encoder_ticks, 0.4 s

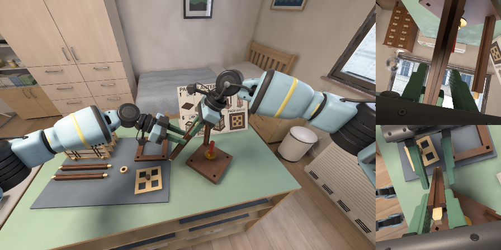R joints 105 28 -84 89 -76 70 -30, 517 -29 258, -1 49 -87, 100 -2 -3, 22. L joints 91 35 -84 87 130 -46 -62, 519 9 220, -4 -88 -48, 100 -3 -2, 36. Torso joints 478. Base. Camera 148 -2 607, 75 -2 -66, -2 -100 0
3245,2368,1089,3058,1187,2845,1707,22,3085,2442,1094,3042,3522,1527,1339,36,478,0,0,2048

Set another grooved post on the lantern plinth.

3289,2420,1089,3109,1187,2927,1602,1,3140,2541,1071,3079,3516,1448,1350,42,478,0,0,2048
